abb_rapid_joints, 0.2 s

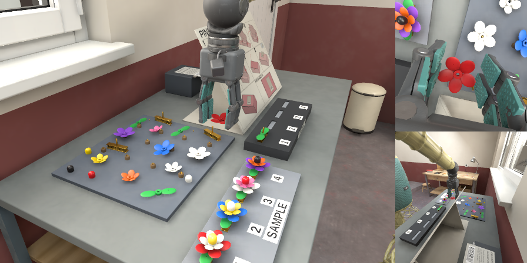R joints 134 32 46 117 -60 -59 -8, 641 -89 110, 1 6 -100, 94 -33 -1, 51. Torso joints 525. Base. Camera 594 529 404, 13 -87 -48, -99 -16 1
MoveAbsJ [134.1,31.8,46.5,116.7,-60.0,-58.6,-8.0], vmax, fine, tool0;
g_MoveTo 50.8;
Set_torso [524.6];
Set_base [0.0,0.0,0.0];

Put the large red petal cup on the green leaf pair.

MoveAbsJ [137.0,35.3,45.0,123.7,-61.6,-57.0,-4.1], vmax, fine, tool0;
g_MoveTo 49.9;
